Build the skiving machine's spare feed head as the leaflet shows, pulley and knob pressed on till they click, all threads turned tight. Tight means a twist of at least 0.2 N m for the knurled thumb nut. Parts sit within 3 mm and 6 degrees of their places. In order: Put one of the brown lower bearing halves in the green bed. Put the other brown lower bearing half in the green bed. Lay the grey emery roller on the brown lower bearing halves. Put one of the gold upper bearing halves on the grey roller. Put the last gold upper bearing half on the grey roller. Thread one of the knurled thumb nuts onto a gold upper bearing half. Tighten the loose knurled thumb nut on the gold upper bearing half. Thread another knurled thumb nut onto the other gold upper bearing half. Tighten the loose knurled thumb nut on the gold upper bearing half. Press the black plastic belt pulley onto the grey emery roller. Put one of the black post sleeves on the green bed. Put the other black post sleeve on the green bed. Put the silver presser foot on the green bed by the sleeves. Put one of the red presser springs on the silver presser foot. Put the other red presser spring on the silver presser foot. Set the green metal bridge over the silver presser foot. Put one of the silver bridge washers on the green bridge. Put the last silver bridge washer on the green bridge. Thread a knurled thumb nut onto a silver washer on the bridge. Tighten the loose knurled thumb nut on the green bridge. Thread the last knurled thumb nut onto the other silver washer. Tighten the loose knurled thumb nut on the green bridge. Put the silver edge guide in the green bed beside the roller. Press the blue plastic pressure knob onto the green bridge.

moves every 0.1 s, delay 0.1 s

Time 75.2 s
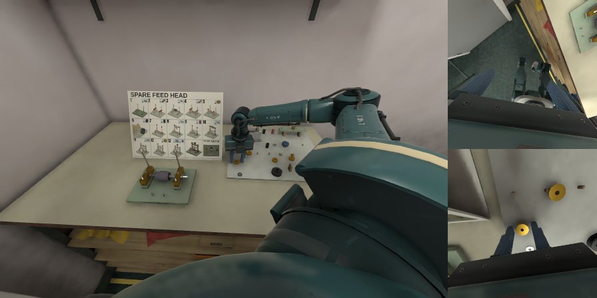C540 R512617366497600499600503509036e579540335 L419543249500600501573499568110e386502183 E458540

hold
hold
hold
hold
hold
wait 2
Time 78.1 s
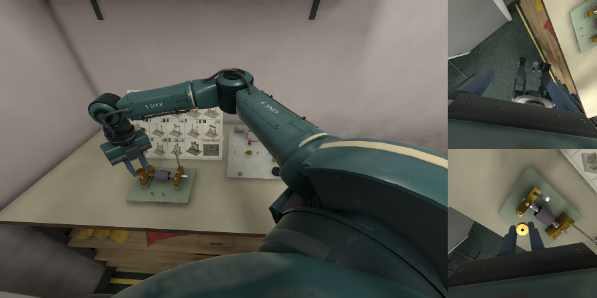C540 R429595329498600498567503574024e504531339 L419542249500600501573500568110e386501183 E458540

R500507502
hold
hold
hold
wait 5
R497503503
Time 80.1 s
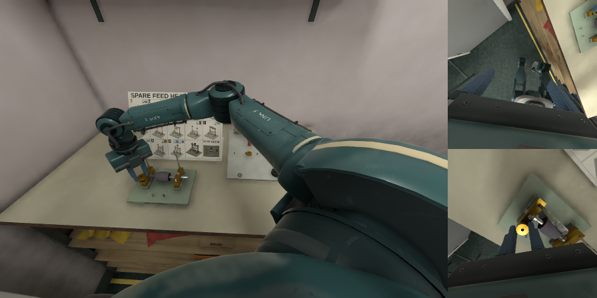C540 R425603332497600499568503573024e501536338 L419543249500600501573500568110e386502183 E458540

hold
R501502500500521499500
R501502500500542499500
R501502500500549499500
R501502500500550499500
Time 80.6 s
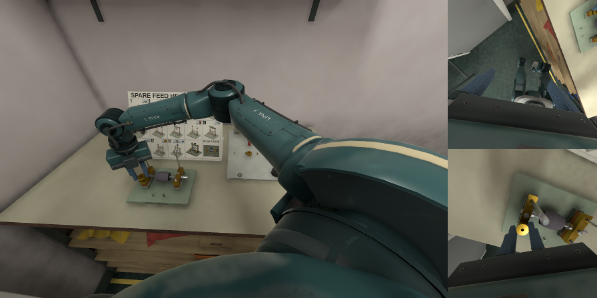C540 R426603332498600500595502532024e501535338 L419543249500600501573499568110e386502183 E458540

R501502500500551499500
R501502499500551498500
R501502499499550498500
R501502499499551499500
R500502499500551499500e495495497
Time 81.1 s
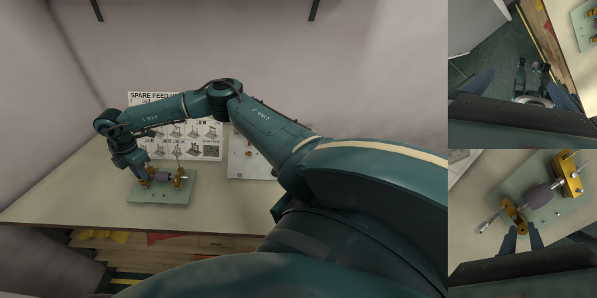C540 R426603332500600500581500441024e500535337 L419543249500600501573499568110e386502183 E458540

R500502499500548499500
R500502499499529499500
R500502499499506499510
R499502499499479500506
R499502499499456500500
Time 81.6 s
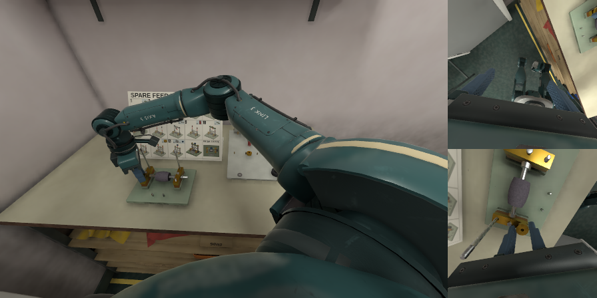C540 R426604332501600500559499419030e499533336 L419543249500600501573499568110e386502183 E458540

R500500500499447501500
R500500499499446501500
R500500499499445501500
R500501499500446500500
R501501499500446500500
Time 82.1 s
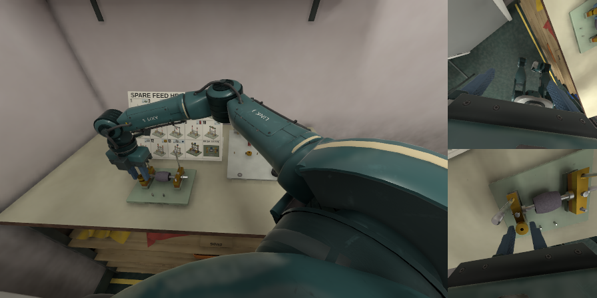C540 R426604332500600499600500508030e500536337 L419543249500600501573499568110e386502183 E458540

R501500499499445500500
R502500500499445500500
R502500500499449501500
R501500500500469501500
R500500500500493500469
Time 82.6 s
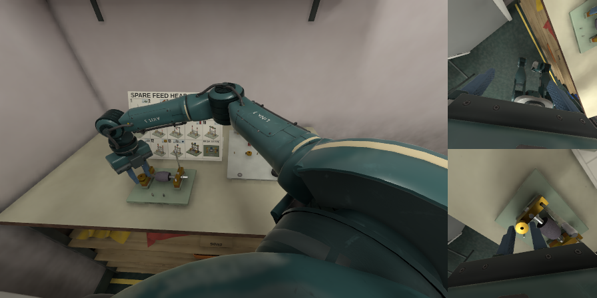C540 R427604331500600498555502583030e501537338 L419543249500600501573499568110e386502183 E458540

R499500500500522499500
R499501499500544499500
R498501499500553499500e498493498
R498501499500555499500
R498501500500555499500
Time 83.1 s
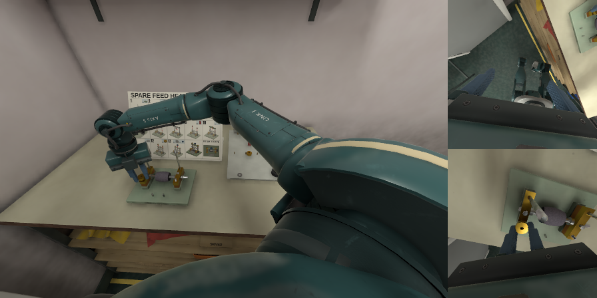C540 R426604331500600497597501524023e500536337 L419543249500600501573499568110e386502183 E458540

R498501500500555499500
R498501500500555499500
R498501501500554498500
R498501501500554498500
R499500501500551499500
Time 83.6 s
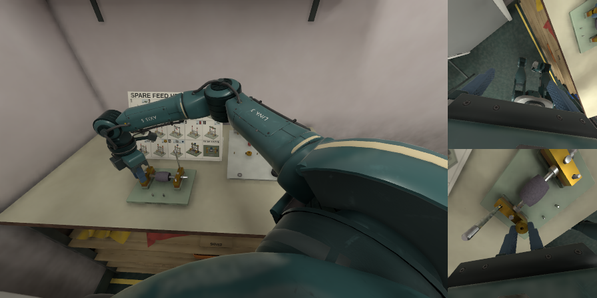C540 R425604331500600498569499428023e499534336 L419543249500600501573499568110e386502183 E458540

R499500501500532499500
R500500500500507500510
R500500499499479500508
R501500499499456500500
R501501499500446501500
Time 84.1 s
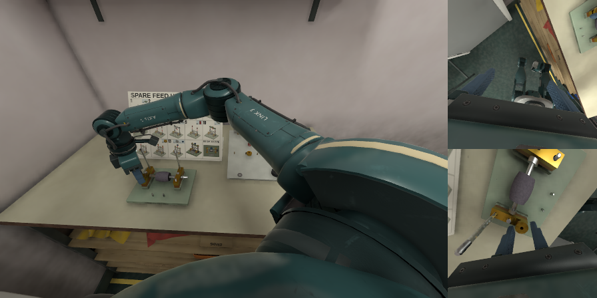C540 R425604331500600497573498432031e499535336 L419543249500600501573499568110e386502183 E458540

R502500499500445501500
R502500499500446500500
R502500500500446501500
R502500501500445501500
R502500501500445501500
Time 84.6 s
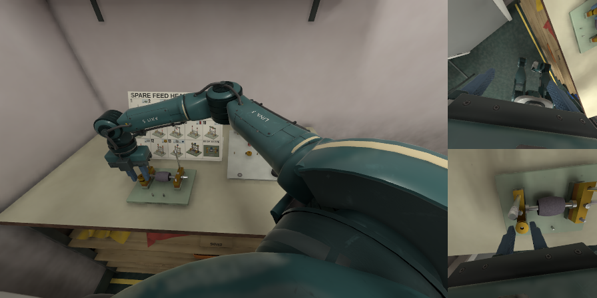C540 R426604331500600498595500530031e500537337 L419543249500600501573499568110e386502183 E458540

R501500500500446501500
R501500501500450501500
R501500501500468500500
R501500500500493500469
R500500499500522500500
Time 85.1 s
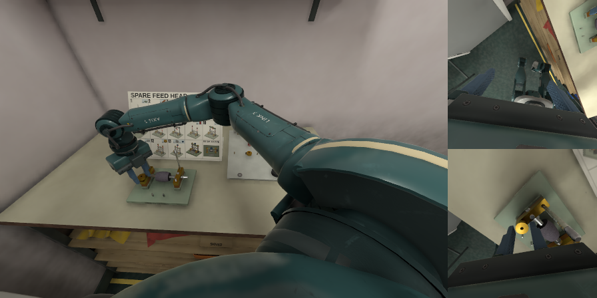C540 R427604331500600498556502583027e501538338 L419543249500600501573499568110e386502183 E458540

R499500499500544499500e499496499
R498500499500553499500
R498500499500554499500
R498500500500555499500
R498500500500555499500
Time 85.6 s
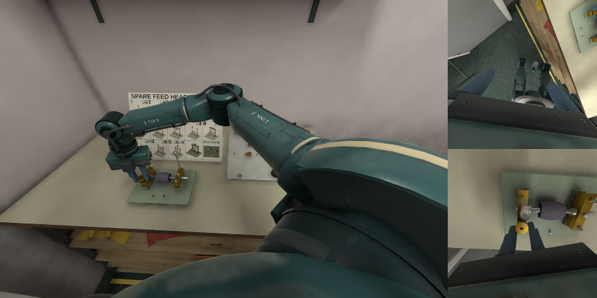C540 R426605331500600497600500503024e500537337 L419544249500600501573499568110e386502183 E458540

R498500501500555499500e495493497
R498500501500555498500
R499500501500554498500
R499500501500551499500
R499500501500532499500
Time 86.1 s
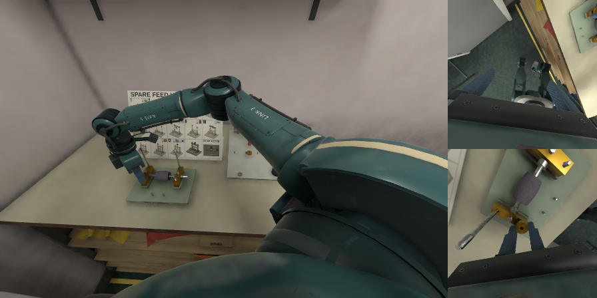C540 R425604331500600498554499416024e499533336 L419542249500600501573499568110e386502183 E458540

R500500500499511499500
hold
hold
R501500499499476500510
R501500499499453500506
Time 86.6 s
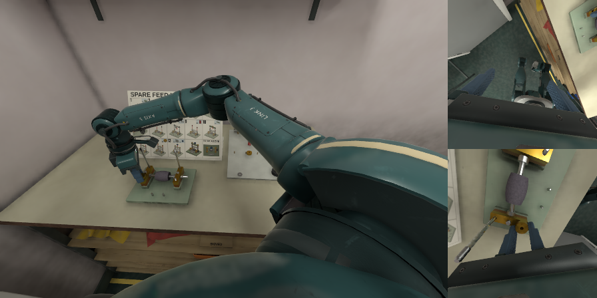C540 R425604331500600498558498418030e499533336 L419542249500600501573499568110e386502183 E458540

R502500499500445501500
R502501499500446501500
R501500499500445501500
R501500500500446500500
R502500500500446500500
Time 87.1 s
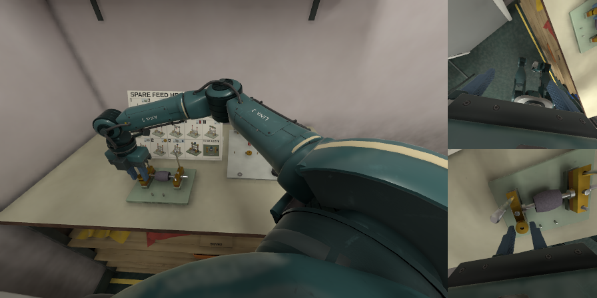C540 R426604331500600498600500508030e500535337 L419542249500600501573499568110e386502183 E458540

R502500500500445501500
R502500501500445501500
R502501502500449500500
R501500501500468500500
R500500500500493500469
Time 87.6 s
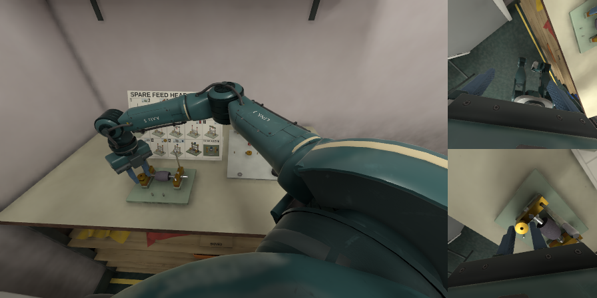C540 R427604331501600498555501584030e501537338 L419542249500600501573499568110e386502183 E458540

R499500500500522500500
R499500499500544500500
R498500499500553500500e498495499
R498500499500555499500
R498500500500554499500
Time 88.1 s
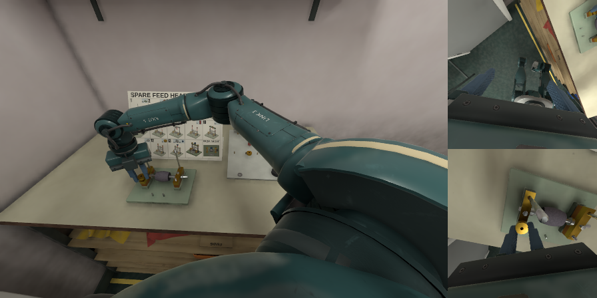C540 R426605331500600498597500523023e500536337 L419543249500600501573500568110e386502183 E458540

R498500500500555499500
R498500500500555499500
R498500501500555499500
R499500501500554499500
R499500501499551499500e496495498
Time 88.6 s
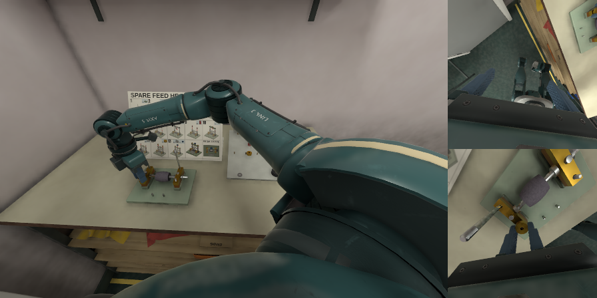C540 R425605331499600498569499428023e499535337 L419543249500600501573499568110e386502183 E458540

R499500501499532499500
R500500500500507499510
R500500499500478499508
R501500499499456500500
R502500499499447500500
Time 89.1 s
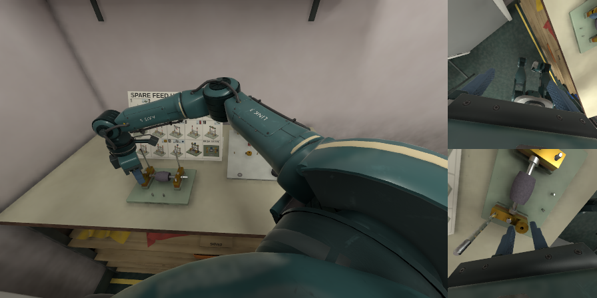C540 R425605331500600498573498432031e499535336 L419543249500600501573499568110e386502183 E458540

R502500499500445501500
R502500499500445501500
R502500500500446501500
R502500500500445501500
R502500500500446500500
